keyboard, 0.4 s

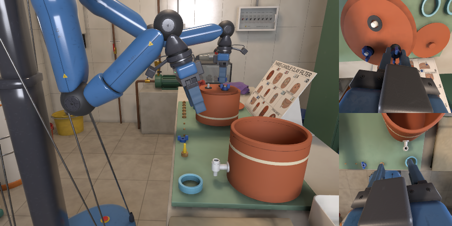R 75 196 627, 35 94 1, 13 -4 -99, 62. L 248 217 1087, 0 100 1, 31 -1 95, 25. Base. Camera 1223, 0 33 94, 100 1 0

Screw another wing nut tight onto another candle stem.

L> f2 x6
